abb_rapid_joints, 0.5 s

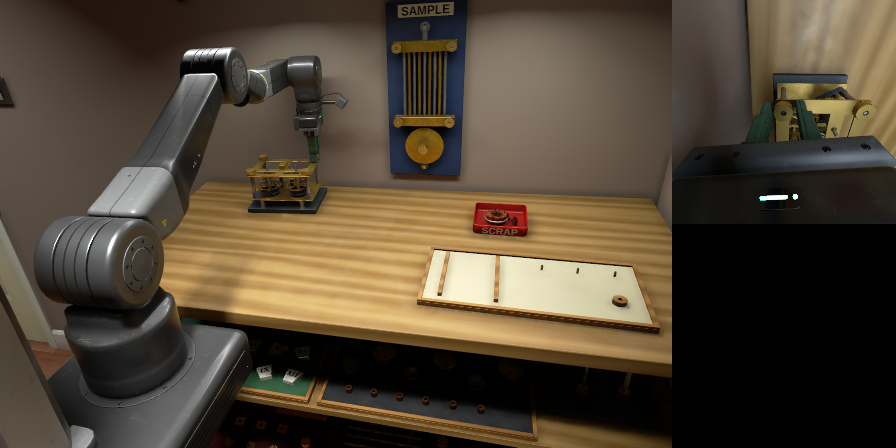R joints -2 76 17 0 87 -98, 827 -35 120, 0 0 -100, -98 -17 0, 30. Torso joints 533. Base. Camera -381 -472 592, 84 27 -47, 27 -96 -8
MoveAbsJ [-2.3,76.3,16.6,-0.2,87.1,-97.6], vmax, fine, tool0;
g_MoveTo 30.0;
Set_torso [533.3];
Set_base [0.0,0.0,0.0];

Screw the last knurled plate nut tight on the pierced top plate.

MoveAbsJ [-2.2,76.3,16.7,0.1,87.0,-97.8], vmax, fine, tool0;
g_MoveTo 3.2;
